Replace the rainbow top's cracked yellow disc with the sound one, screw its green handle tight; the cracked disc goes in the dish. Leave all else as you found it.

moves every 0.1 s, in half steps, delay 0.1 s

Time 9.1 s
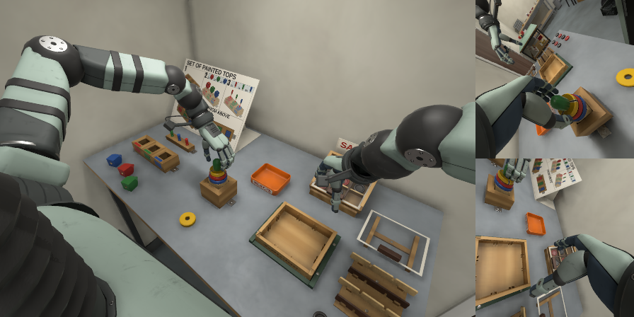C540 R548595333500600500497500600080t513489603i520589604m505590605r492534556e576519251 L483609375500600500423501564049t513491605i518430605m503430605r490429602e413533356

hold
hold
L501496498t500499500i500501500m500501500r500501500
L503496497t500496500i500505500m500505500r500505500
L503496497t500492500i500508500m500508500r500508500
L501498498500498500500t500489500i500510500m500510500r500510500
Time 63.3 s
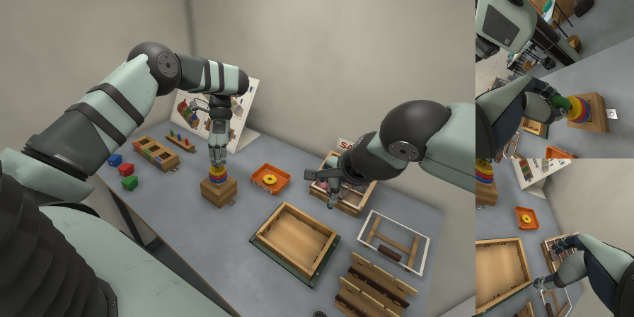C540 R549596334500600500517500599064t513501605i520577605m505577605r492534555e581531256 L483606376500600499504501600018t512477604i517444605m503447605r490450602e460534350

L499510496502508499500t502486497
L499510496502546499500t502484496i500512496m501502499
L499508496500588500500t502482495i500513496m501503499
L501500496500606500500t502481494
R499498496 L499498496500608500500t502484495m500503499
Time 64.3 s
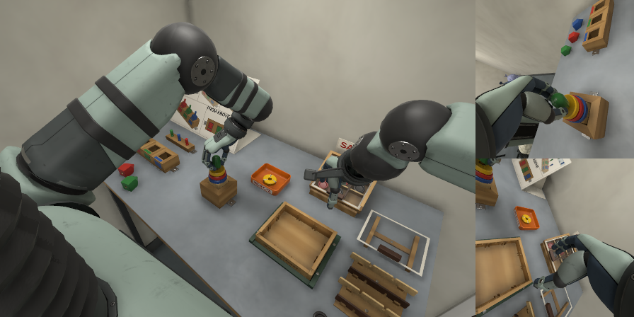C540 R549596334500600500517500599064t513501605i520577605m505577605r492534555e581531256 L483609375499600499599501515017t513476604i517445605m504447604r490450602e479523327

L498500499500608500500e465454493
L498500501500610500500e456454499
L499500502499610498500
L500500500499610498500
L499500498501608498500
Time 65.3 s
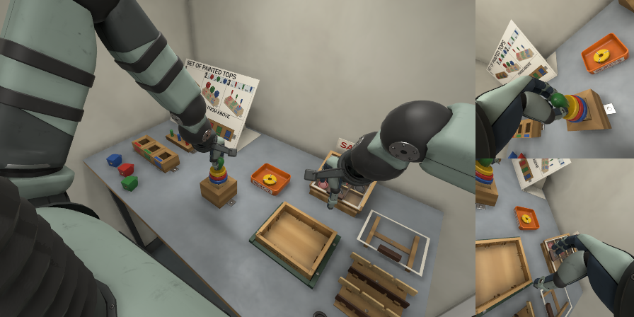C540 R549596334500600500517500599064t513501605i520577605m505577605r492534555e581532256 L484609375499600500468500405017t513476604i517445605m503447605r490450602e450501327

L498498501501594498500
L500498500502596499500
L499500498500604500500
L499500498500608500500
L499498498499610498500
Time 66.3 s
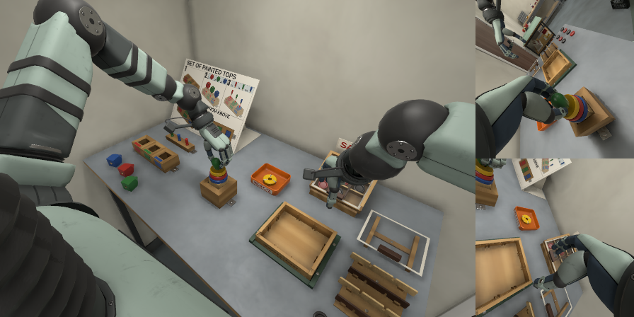C540 R549596334500600500517500599064t513501605i520577605m505577605r492534555e581532256 L484609375501600500424501565017t513476604i517445605m503447605r490450602e433519350

L497500497500608500500
L497500497500608500500
L497500497500608500500
L497502497500608500500
L497502497500606500500
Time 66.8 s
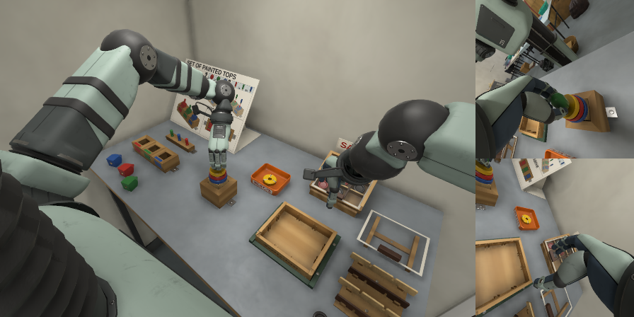C540 R549596334500600500517500599064t513501605i520577605m505577605r492534555e581531256 L483609375501600500518500598017t513476604i517445605m503447605r490450602e452531352

L499500496498592501500e576514465
L499500496499552502500
hold
hold
hold
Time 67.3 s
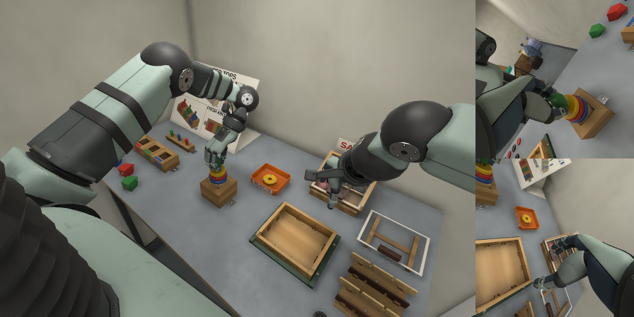C540 R549596334500600500517500599064t513501605i520577605m505577605r492534555e581532256 L484609375499600499574501567017t513476604i517445605m503447605r490450602e466534346

hold
hold
Lt500489497i500508498m500502499
L497502497502498499500t500498500i500501500m500501500
Lt500501500i500499500m500499500r500499500
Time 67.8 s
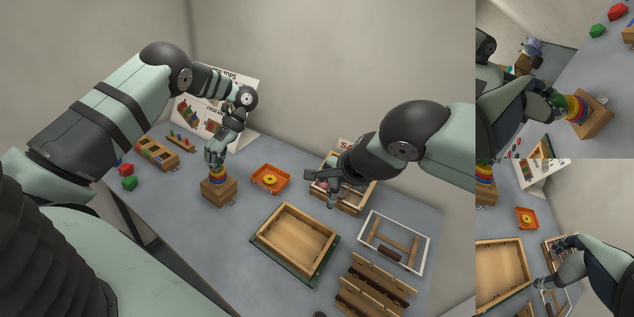C540 R549596334500600500517500599064t513501605i520577605m505577605r492534555e581532256 L483609375499600499573501568017t513476604i517444605m503447605r490450602e466533346

L498500499499490498500
L498500499500454500500t500501500i500499500m500498500r500498500
L498498499500418500500r500498500
L496498499500400500500t500504500i500496500m500496500r500495500
L495498497500394500500t501508499i500492500m500492500r500490500
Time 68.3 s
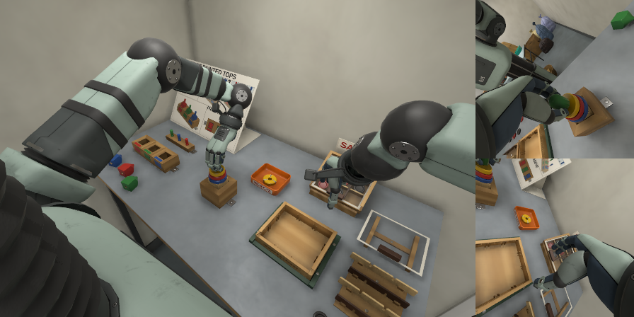C540 R549596334500600500517500599064t513501605i520577605m505577605r492534555e581532256 L484610375500600499546501589021t512478605i517442605m503445605r490448602e458532350

L499496496500392500500i500492500r500489500
L501496496500390500500t500504500i500496500m500495500
L499496498502392499500i501500500r500497500
L499498498502392499500i500502500
L499498498500392500500t500499500i500502500
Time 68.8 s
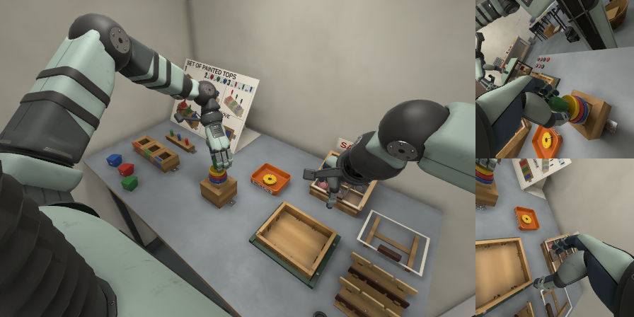C540 R549596334500600500517500599064t513501605i520577605m505577605r492534555e581532256 L483609375501600500447501585037t513485604i517435605m503437605r490436602e438523352

L499498498500392500500
L499498498500392500500
L499496498501392502500
L500498500502392501500
L500498500502392501500
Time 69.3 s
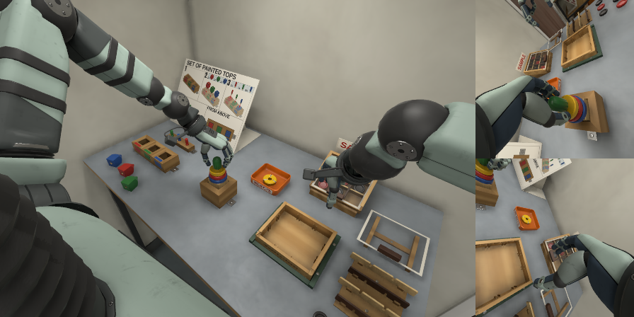C540 R549595334500600500517500599064t513501605i520577605m505577605r492534555e581532256 L483609375500600500401500487035t513485604i517437605m503437605r490437602e425508341

L499498498501394502500
L501498498500396500500e559476472
L501498498502400499500e553494488
L500498500502406501500e575500486
L500498500501406502500
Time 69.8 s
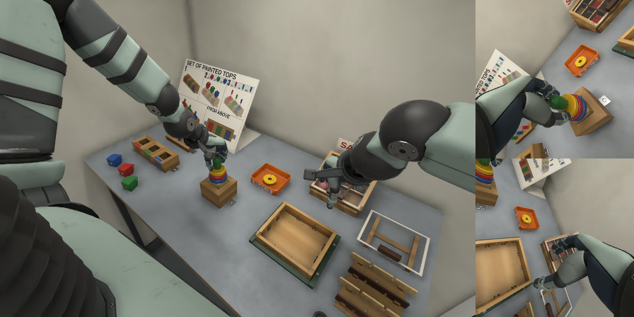C540 R549596334500600500517500599064t513501605i520577605m505577605r492534555e581532256 L483609375500600500448500415035t513485604i517437605m503437605r490437602e435503335

L501500498501400502500
L503500497501396502500
L501500498501392502500
L499502498500390500500
L499502498502390499500
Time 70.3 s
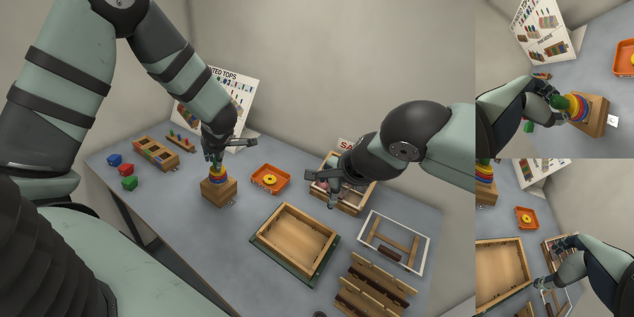C540 R549596334500600500517500599064t513501605i520577605m505577605r492534555e581531256 L483609375499600500539501408035t513485604i517437605m503437605r490437602e462507327

L499500498501390502500
L498500499501390502500
L497500497501392502500
L497500497500392500500
L499498498500392500500e537574513
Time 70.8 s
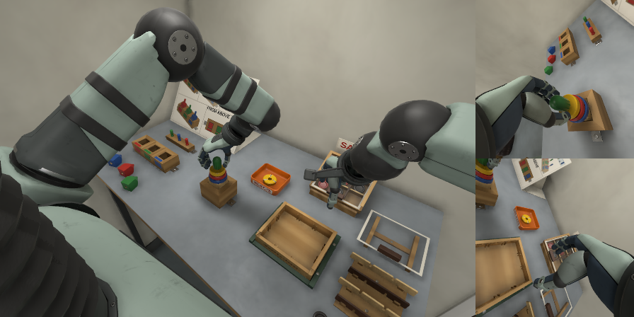C540 R549596334500600500517500599064t513501605i520577605m505577605r492534555e581531256 L483609375499600500599501489035t513485604i517437605m503437605r490437602e475522332

L499498498500392500500e524564514
L499498496500394500500e498548530
L497498497500392500500e467530548
L495498497500394500500e439512560
L495500497499400498500e417500563
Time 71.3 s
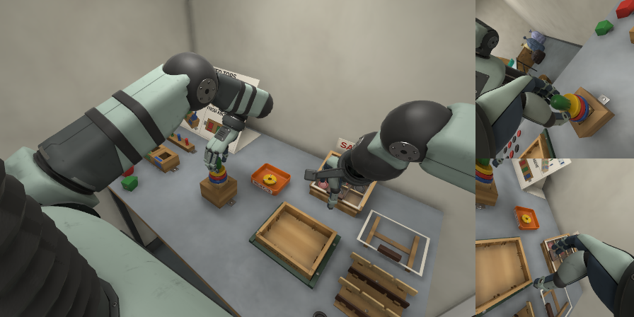C540 R549596334500600500517500599064t513501605i520577605m505577605r492534555e581531256 L484609375499600500560500580035t513485604i517437605m503437605r490437602e476536339

L496498499499424498500e423500552
L498496499500462500500
L498498494500490500500
hold
hold
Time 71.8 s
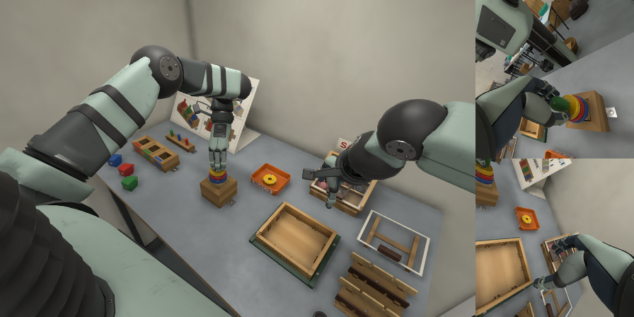C540 R549595334500600500517500599064t513501605i520577605m505577605r492534555e581531256 L484609375500600499509501600035t513485604i517437605m503437605r490437602e461536350

hold
hold
L496500499
hold
hold
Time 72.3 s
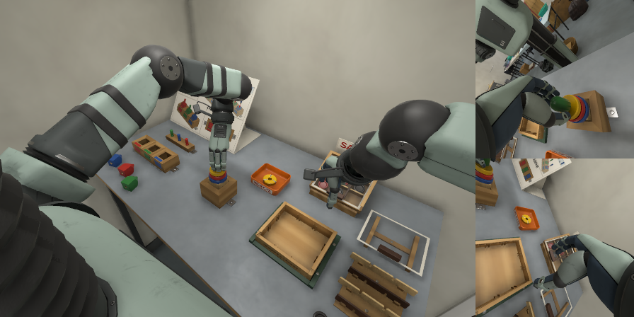C540 R549596334500600500517500599064t513501605i520577605m505577605r492534555e581531256 L484609375500600499509501600035t513485604i517437605m503437605r490437602e461536350

hold
hold
Le514510496
Le519514495
Lt500497500i500503500m500503500r500504500
L498500501t500493500i500507500m500507500r500505500
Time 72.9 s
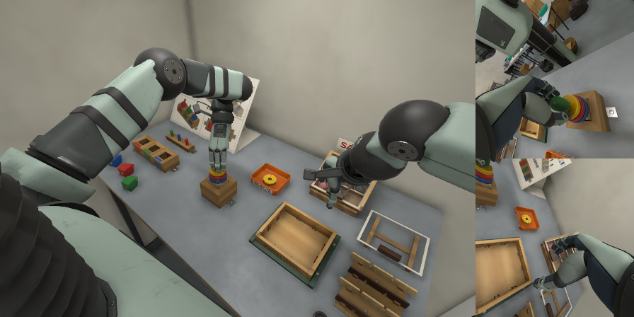C540 R549596334500600500517500599064t513501605i520577605m505577605r492534555e581531256 L484609375500600499509501600035t513485604i517437605m503437605r490437602e463537349

L496498501t500490500i500509500m500505500r500505500
L498498499500502500500t500496500i500504500m500505500r500505500
Li500505500m500505500r500505500e498498501
L499500496500502500500t500494498i500504499m500502499r500506500
L497500497500524500500t501485496i500508498m500502499
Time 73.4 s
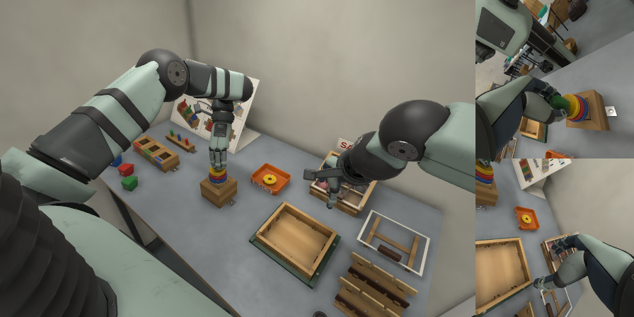C540 R549596334500600500517500599064t513501605i520577605m505577605r492534555e581531256 L484609376500600499510501600022t513479605i517443606m503445605r490444602e463537349

L497500497500562500500t502479493i500510496m500503498
L499498496501592498500t502481494
L498500494499604498500t502482494i500514496m501506498r500502500
L498500494500608500500
L497498497500608500500
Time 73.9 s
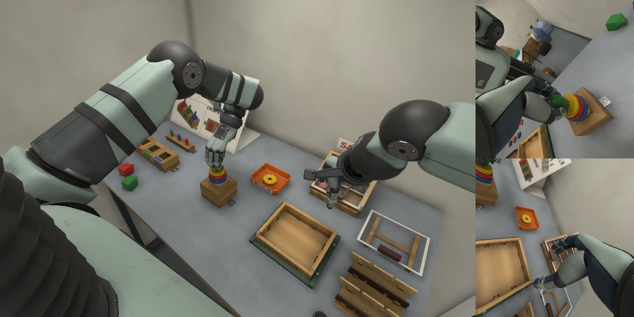C540 R549596334500600500517500599064t513501605i520577605m505577605r492534555e581531256 L484609375500600499566501575018t513475604i518443605m503445604r490449602e473531339

L496500499499608498500t501482494
L498500499501608498500
L497502497501608498500e495454458
L495502497499608498500e470454487
L496500501500608500500e453454504
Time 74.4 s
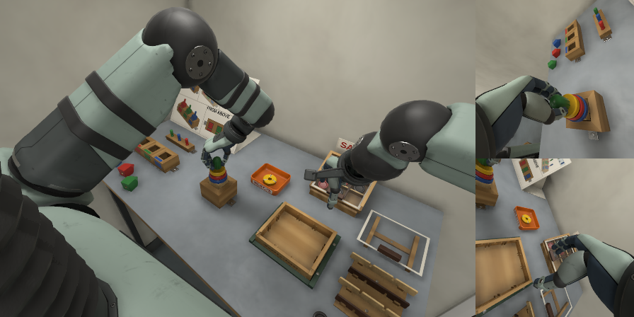C540 R549596334500600500517500599064t513501605i520577605m505577605r492534555e581532256 L484609375500600500598500481018t513475604i519444605m504446604r490450602e479518323

L499500502500608500500
L498500501499610498500
L499500498501610498500
L498500499501606498500
L498500501499604498500e417474537
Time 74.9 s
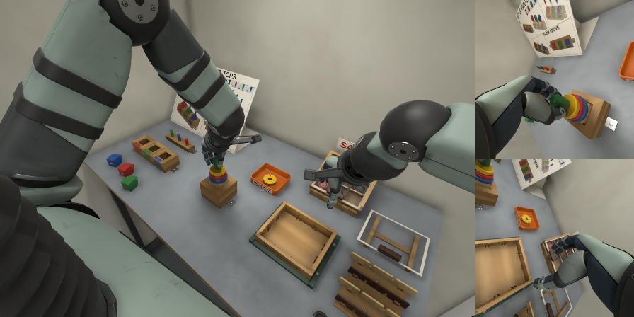C540 R549596334500600500517500599064t513501605i520577605m505577605r492534555e581532256 L483609375499600500533500405018t513475604i519443605m504446605r490450602e466505321

L499500502499602498500
L499498502501596498500
L496498501502592499500
L498498501502594499500
L500498500499596498500
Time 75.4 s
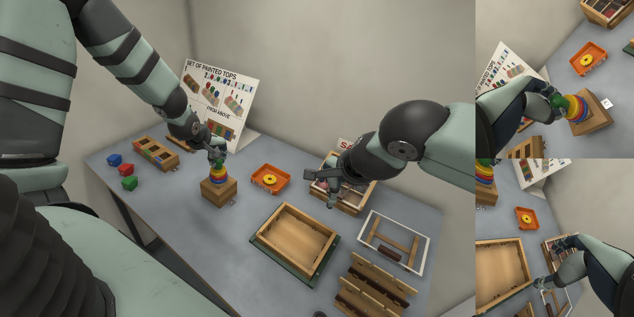C540 R549596334500600500517500599064t513501605i520577605m505577605r492534555e581532256 L483609375500600500443500418018t513475604i519444605m504446605r490450602e439502332

L500498500499600498500
L500498500502606499500
L499498498502610499500
L501498498500612500500t503482494i498514495
L501498498500610500500
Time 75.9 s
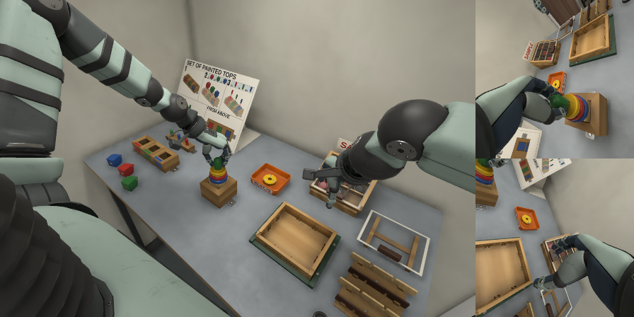C540 R549595334500600500517500599064t513501605i520577605m505577605r492534555e581532256 L484609375501600501400501500018t513475604i519444605m504446605r490450602e425511343

L501498496499610498500
L501498496499610498500
L499500496500610500500
L498500494500608500500
L498500494500608500500t500482494m500504499
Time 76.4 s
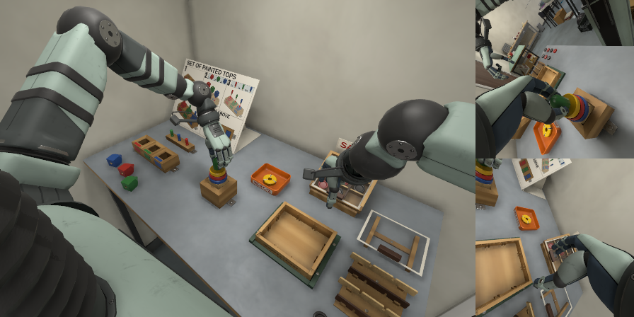C540 R549596334500600500517500599064t513501605i520577605m505577605r492534555e581531256 L484609375501600500451501587018t515476604i517443605m504447604r490450602e438524352

L499500496500608500500
L499500496501608502500
L497500497501602502500
L497500497500590500500
L497500497500560500500
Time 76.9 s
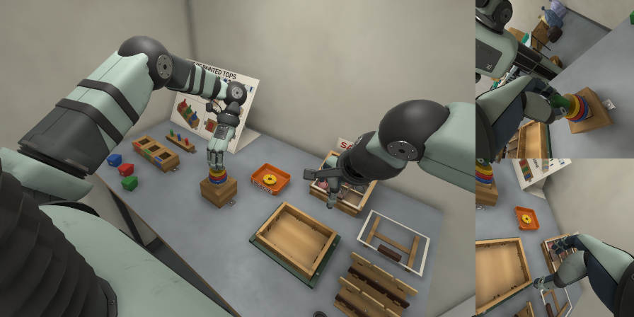C540 R549596334500600500517500599064t513501605i520577605m505577605r492534555e581531256 L484609375500600499549500587018t515476604i517443605m504447605r490450602e459533350

L497500497500524500500t499482494
hold
hold
Lt500484494i500513496
L497500497500498500500t500492498i500506499m500502499
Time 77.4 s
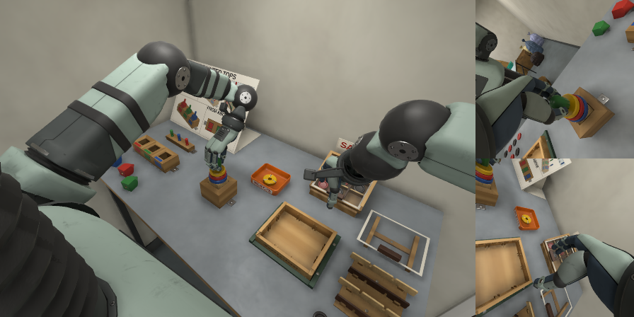C540 R549596334500600500517500599064t513501605i520577605m505577605r492534555e581531256 L484609375500600499570500571018t513476604i517444605m504446605r490450602e465534347

L497500497500496500500t501500500i500499500m500501500
L498500499500488500500t501500500m500499500r500499500
L498500499500454500500t501501500i500499500
L498500499500414500500i500499500m500499500r500498500
L498498499500396500500t500502500i500498500m500498500r500497500
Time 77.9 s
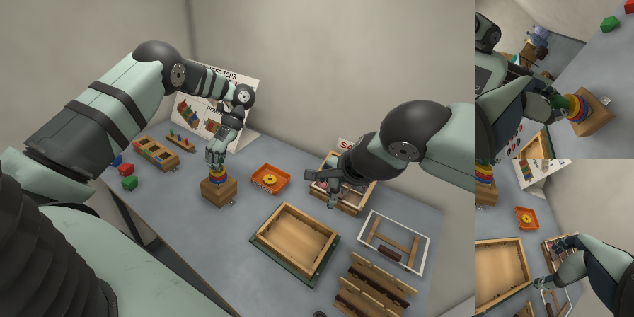C540 R549596334500600500517500599064t513501605i520577605m505577605r492534555e581531256 L484609375500600499557501582021t514478604i517442605m503445605r490449602e461533349

L497498497500392500500t500506500i500494500m500493500r500493500
L497496497500390500500t499507500m500493500r500490500
L499496498501392502500t499505500i500497500r500490500
L499496498501392502500e430456487
L499496498502392499500i500501500m500499500
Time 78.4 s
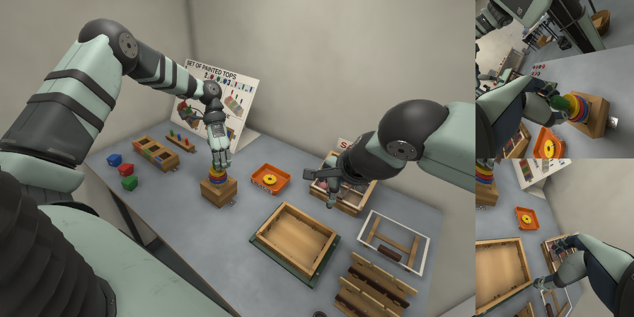C540 R549596334500600500517500599064t513501605i520577605m505577605r492534555e581531256 L484609375500600499460501591034t513484604i517436606m503438605r490439602e440525352

L499496498502392499500
L498498499500392500500
L498498499500392500500
L500498500502392499500
L500498500502392501500
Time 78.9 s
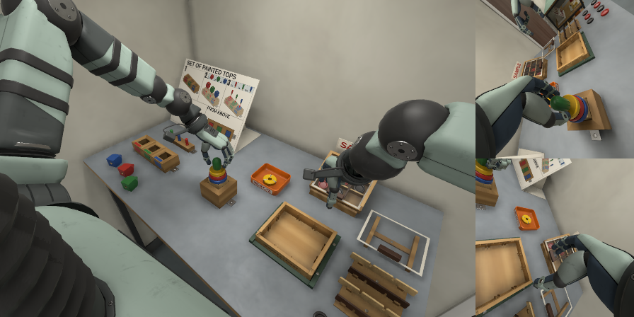C540 R549595334500600500517500599064t513501605i520577605m505577605r492534555e581532256 L483609375500600499401500511035t513485604i517437606m503437605r490436602e425512344

L499498498501392502500
L501498498501396502500e555468467
L501500498502400501500e558482478
L502500499502404499500e561498490
L500498500502406499500e585500484
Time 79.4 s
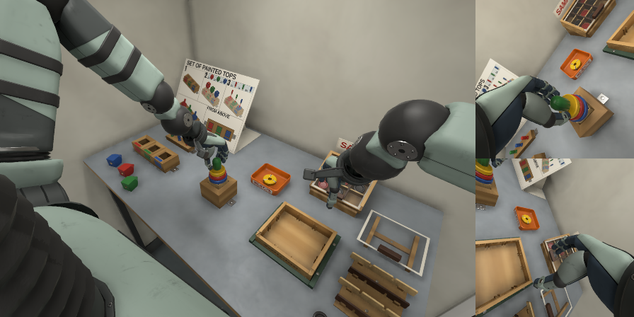C540 R549596334500600500517500599064t513501605i520577605m505577605r492534555e581531257 L483609375499600500437500422035t513485604i517437606m503437605r490436602e432503335

L500498500501404502500
L501500498501398502500
L501500496501392502500
L501500498501390502500
L499500498500390500500
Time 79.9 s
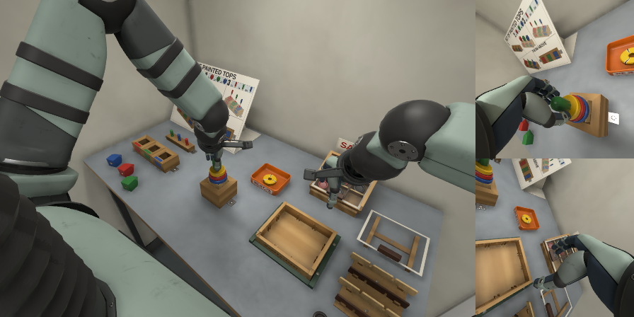C540 R549596334500600500517500599064t513501605i520577605m505577605r492534555e581531257 L483609375499600501526501403035t513485604i517437606m503437605r490436602e458505328

L498502499500390500500
L498502499501390502500
L499500498501390502500
L499500496500392500500
L499500496500392500500e542574512
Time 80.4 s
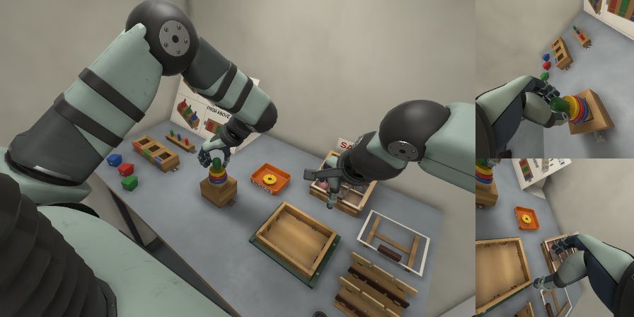C540 R549596334500600500517500599064t513501605i520577605m505577605r492534555e581531256 L483609375499600500597501475035t513485604i517437606m503437605r490436602e473520331

L498498499500392500500e537572509
L499496498500396500500e519562518
L499498496500416500500
L497500497498458501500
hold
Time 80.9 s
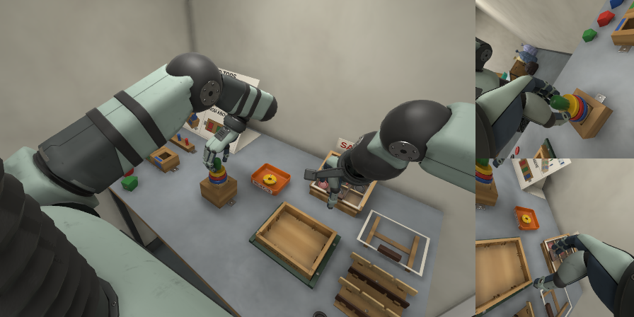C540 R549596334500600500517500599064t513501605i520577605m505577605r492534555e581531256 L484609375499600500576501565035t513485604i517437606m503437605r490436602e479536336

L497498497
hold
hold
L495498495t500499500i500502500m500501500r500502500
Lt500495500i500505500m500505500r500505500e494492502
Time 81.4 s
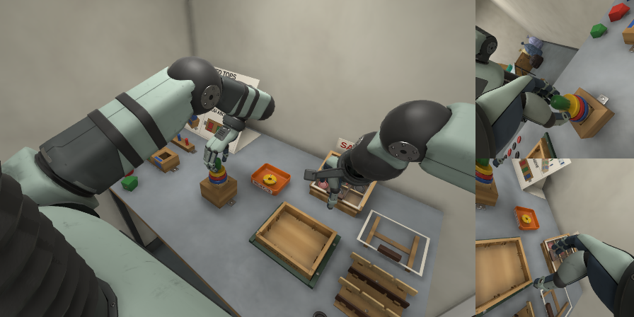C540 R549596334500600500517500599064t513501605i520577605m505577605r492534555e581531256 L484609375499600499573501569035t513485604i517437606m503437605r490436602e479537336

L495498495t500492500i500506500r500505500
L495500495499502498500t500496500i500506500m500505500r500505500
Lt500497500i500506500m500505500r500505500
L498500499500508500500t500502500i500501500m500505500r500505500
L498500499500536500500t500493499i500504499m500501500r500506500
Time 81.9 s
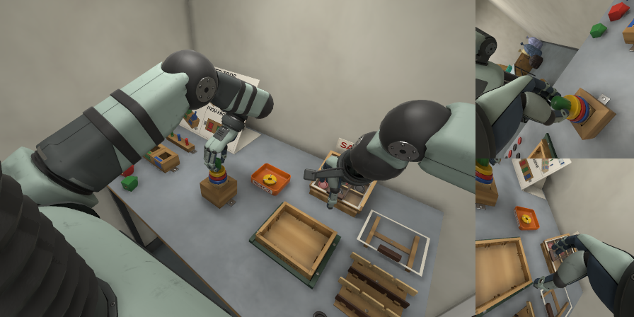C540 R549596334500600500517500599064t513501605i520577605m505577605r492534555e581531256 L484608374500600499573501568023t513479604i517444606m503443605r490443602e478534337

L497500497500566500500t501484496i500508498m500501499r500504500
L499500496499588498500t502478493i500511496m500503498
L497498497499602498500t501482494
L495498497501608498500t501481494i499514496m500507498r500502500
L496498499501610498500i499515496
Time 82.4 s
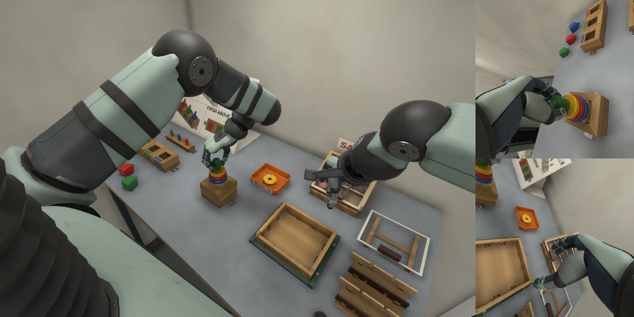C540 R549596334500600500517500599064t513501605i520577605m505577605r492534555e581531256 L484609374499600499600501509018t514475604i518444605m503445605r490448602e478525330

L498498501499610498500t501482494
L498500501500608500500
L498500501501608498500
L498500501499608498500
L496500501499608498500
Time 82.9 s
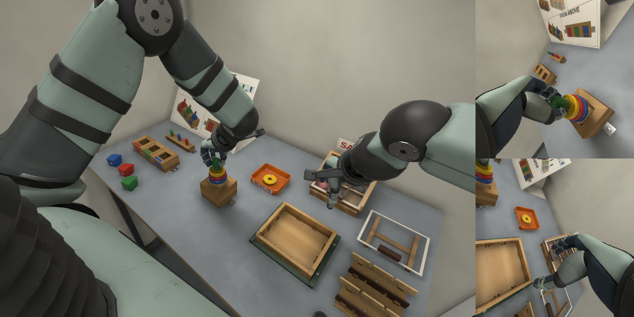C540 R549596334500600500517500599064t513501605i520577605m505577605r492534555e581532256 L483609375499600500558501418018t513476604i517444606m503446605r490450602e469508322

L496498501499608498500
L498498501499600498500
L499498502501594498500
L496498501499592498500
L496498501499590498500
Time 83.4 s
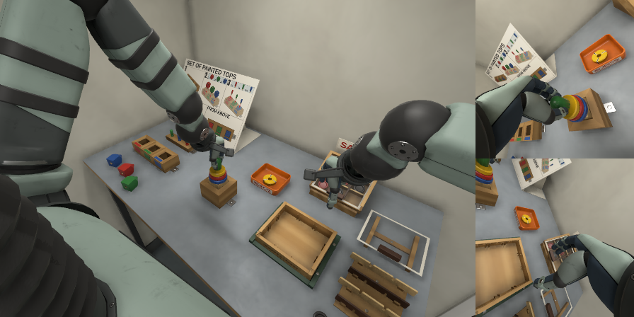C540 R549596334500600500517500599064t513501605i520577605m505577605r492534555e581532256 L483609375499600501465500407018t513476604i517445606m503446605r490450602e447501328

L498498501499592498500
L499498502500600500500
L498498501500608500500
L500498500499612498500
L500500500499612498500t500481494
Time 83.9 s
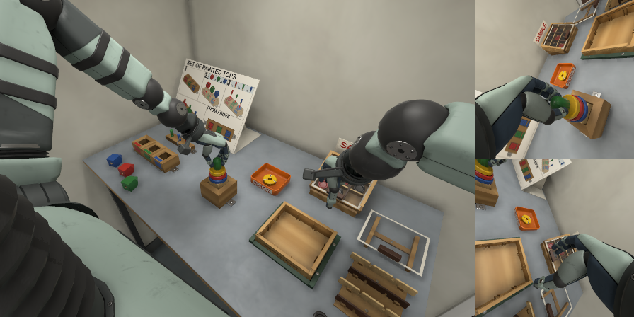C540 R549595334500600500517500599064t513501605i520577605m505577605r492534555e581532256 L483609375500600500404500472018t513476604i517444606m503446605r490450602e424508340

L500500500500610500500
L499498498500610500500
L499498498500610500500
L499500498500610500500
L499500496500608500500
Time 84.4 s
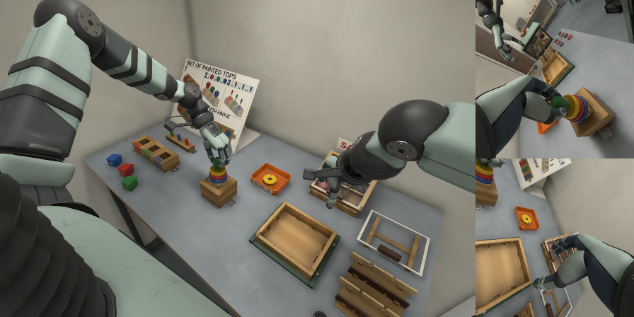C540 R549596334500600500517500599064t513501605i520577605m505577605r492534555e581532256 L484609376501600500428501569018t513476604i517445606m503446605r490450602e432520350

L499500496500600500500t500482494i500513496m501505498
L499500496500580500500
L499500496500554500500
L497500497501526502500
hold
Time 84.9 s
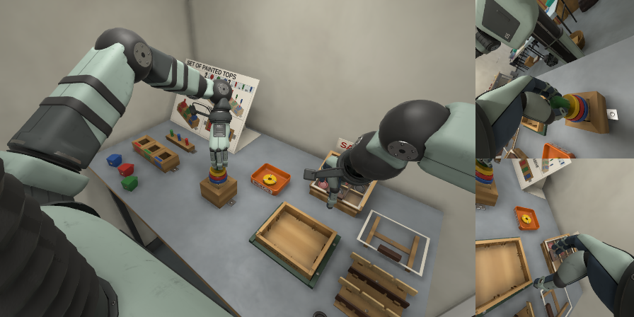C540 R549596334500600500517500599064t513501605i520577605m505577605r492534555e581531256 L484609375501600499502501600018t513476604i518445606m503445605r490450602e448530353

L498500499502500499500
hold
L499500498500500500500
hold
hold
